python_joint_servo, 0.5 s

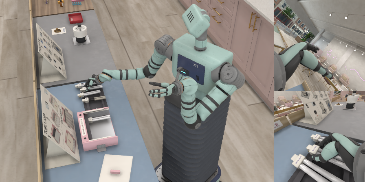R joints -5 23 34 92 156 66 -91, 343 -662 29, 71 -18 -68, -38 -92 -14, 17, tips 13 18 104, 13 59 105, 6 37 59. L joints 52 -5 8 125 22 -80 102, 525 111 566, 66 -74 12, -70 -67 -24, 81, tips 13 10 103, 18 -89 104, 3 -89 105. Torso joints 341. Base. Camera 1397 911 1514, -54 -55 -63, -70 71 -2
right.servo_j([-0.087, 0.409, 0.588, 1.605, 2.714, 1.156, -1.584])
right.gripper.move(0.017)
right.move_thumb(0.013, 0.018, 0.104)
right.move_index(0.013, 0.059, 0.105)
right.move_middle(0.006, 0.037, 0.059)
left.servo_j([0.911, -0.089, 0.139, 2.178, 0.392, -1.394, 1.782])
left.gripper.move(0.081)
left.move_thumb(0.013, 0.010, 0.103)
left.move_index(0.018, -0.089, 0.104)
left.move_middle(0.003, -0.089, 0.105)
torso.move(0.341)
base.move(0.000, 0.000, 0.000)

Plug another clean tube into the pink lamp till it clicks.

right.servo_j([-0.108, 0.486, 0.577, 1.764, 2.706, 1.383, -1.651])
right.gripper.move(0.001)
right.move_thumb(0.014, 0.034, 0.100)
right.move_index(0.015, 0.044, 0.101)
right.move_middle(0.006, 0.037, 0.055)
